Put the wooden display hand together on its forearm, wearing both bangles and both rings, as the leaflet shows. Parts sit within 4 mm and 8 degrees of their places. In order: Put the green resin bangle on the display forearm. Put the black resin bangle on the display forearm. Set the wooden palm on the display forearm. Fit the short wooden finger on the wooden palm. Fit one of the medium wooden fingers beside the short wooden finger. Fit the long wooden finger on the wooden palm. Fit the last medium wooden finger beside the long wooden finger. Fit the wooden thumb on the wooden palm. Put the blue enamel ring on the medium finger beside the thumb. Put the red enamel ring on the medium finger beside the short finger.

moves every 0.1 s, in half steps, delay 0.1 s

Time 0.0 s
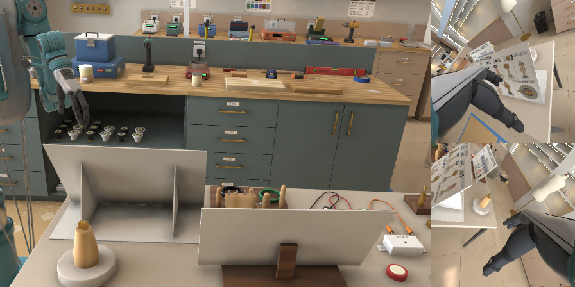C523 R355601470500600500575500434096t515488623i521606624m504606625e280573443 L403603532500600500425500566096t515512623i521394624m504394625e368609592

hold
B500502500
B500509500
B499518500
B498528500
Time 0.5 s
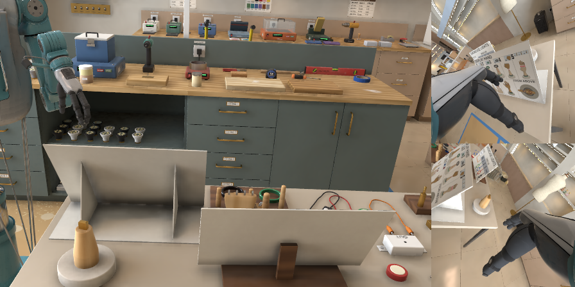C523 R357601472500600500575500434096t515488623i521606624m504606625e282573446 L405603534500600500425500566096t515512623i521394624m504394625e370609595

B498536500
B498544500
B498550500
B497556500
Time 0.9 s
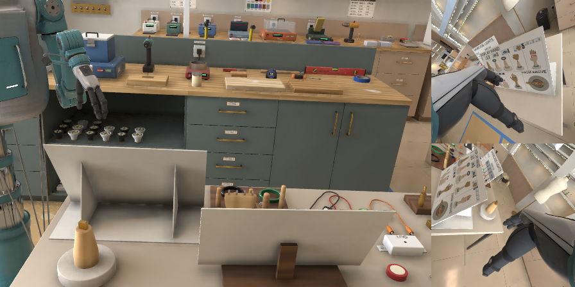C523 R368601487500600500575500434096t515488623i521606624m504606625e294573460 L417603549500600500425500566096t515512623i521394624m504394625e382609609

B497561500
B496565501
B496567501
B496569500
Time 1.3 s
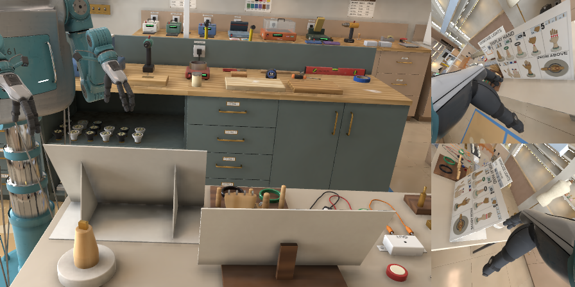C523 R384601507500600500575500434096t515488623i521606624m504606625e307573477 L432603568500600500425500566096t515512623i521394624m504394625e395609625

B497569500
B497568500
B497566500
B497563500
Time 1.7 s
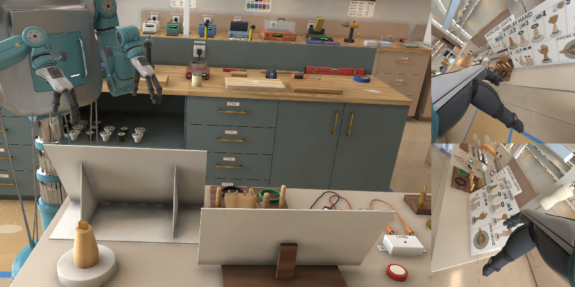C523 R405601533500600500575500434096t515488623i521606624m504606625e330573506 L453603595500600500425500566096t515512623i521394624m504394625e418609655

B497558500
B497552500
B497546500
B498539500
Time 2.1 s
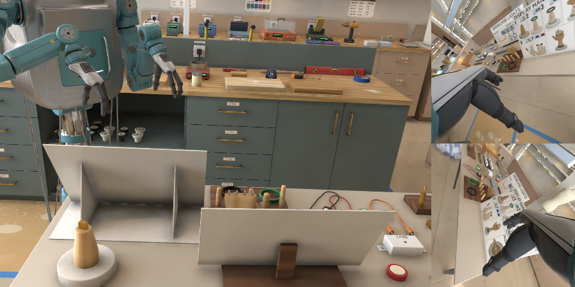C523 R419601552500600500575500434096t515488623i521606624m504606625e345573524 L468603613500600500425500566096t515512623i521394624m504394625e432609673

B499531500
B499523500
B499514500
hold
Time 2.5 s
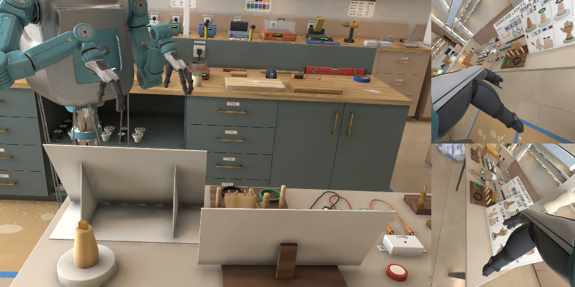C523 R426601560500600500575500434096t515488623i521606624m504606625e351573533 L475603622500600500425500566096t515512623i521394624m504394625e439609682

B505501503
B513503506
B522507510
B531510513
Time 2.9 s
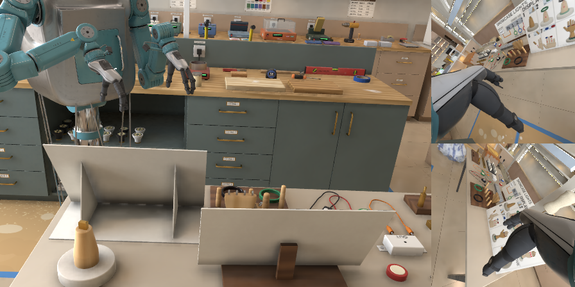C523 R432601559500600500576500435096t515488623i521606624m504606625e358573530 L479603621500600500424500565096t515512623i521394624m504394625e443609680

B539512516
B545513519
B551515522
B557517525
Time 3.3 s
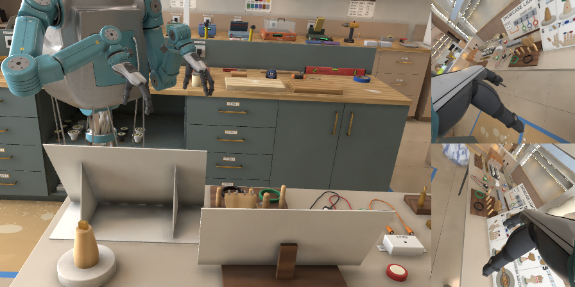C523 R455601554500600500580500440096t515488623i521606624m504606625e383573521 L499603619500600500420500560096t515512623i521394624m504394625e459609676

B561519526
B563520527
B565520528
B566520529
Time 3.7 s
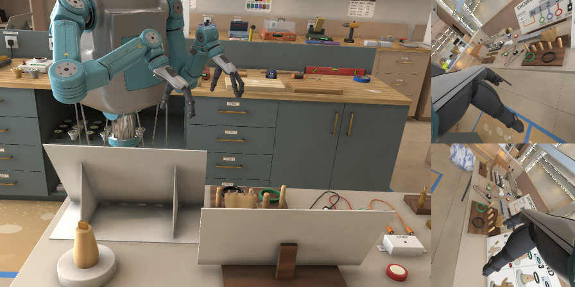C523 R489601549500600500585500447096t515488623i521606624m504606625e420573511 L528603618500600500415500553096t515512623i521394624m504394625e484609672

B566520529
B564519528
B561518526
B557517525
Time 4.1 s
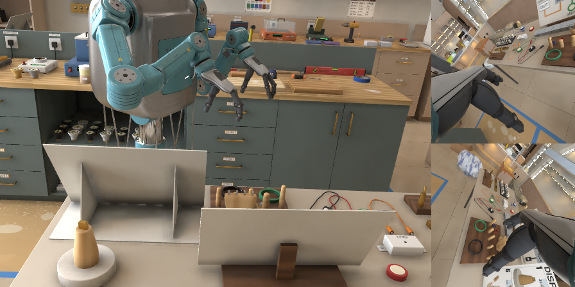C523 R525601548500600500589500454096t515488623i521606624m504606625e459573503 L557603619500600500411500546096t515512623i521394624m504394625e508609669

B552516523
B546514520
B540512517
B533509514
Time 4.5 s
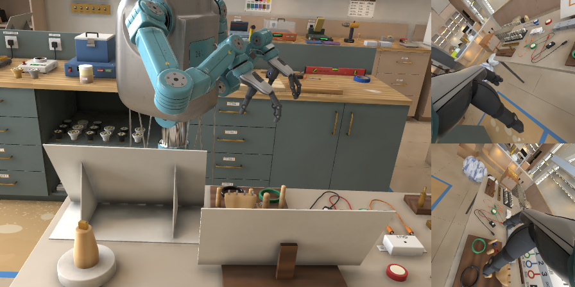C523 R549601548500600500591500459096t515488623i521606624m504606625e482573501 L577603621500600500409500541096t515512623i521394624m504394625e523609669

B524507510
B515505507
B507502503
hold
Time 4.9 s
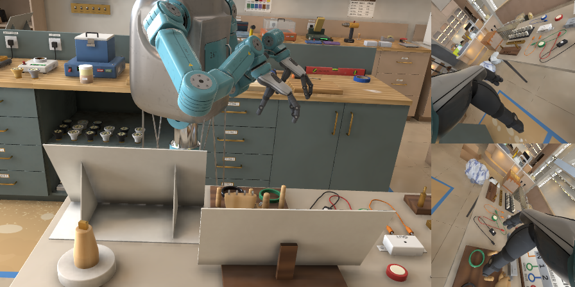C523 R560601549500600500592500462096t515488623i521606624m504606625e498573500 L586603623500600500408500538096t515512623i521394624m504394625e533609669

hold
hold
hold
hold
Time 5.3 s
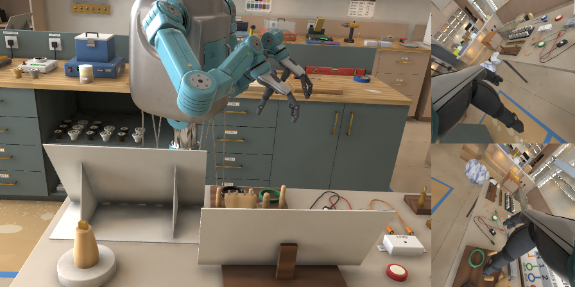C523 R560601549500600500592500462096t515488623i521606624m504606625e498573499 L586603623500600500408500538096t515512623i521394624m504394625e533609669

hold
R498504500498496502500
R498508502493492505500
R498512502491486511500
